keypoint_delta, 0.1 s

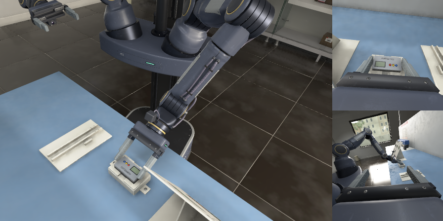R -352 359 860, 73 7 -68, -68 11 -73, 110. L -62 583 414, -54 54 -65, -77 0 64, 81. Base. Camera 636, 5 66 75, 100 -7 0

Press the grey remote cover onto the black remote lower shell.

R500500500500500500500499500 L501508500507501494490501507 B500500500
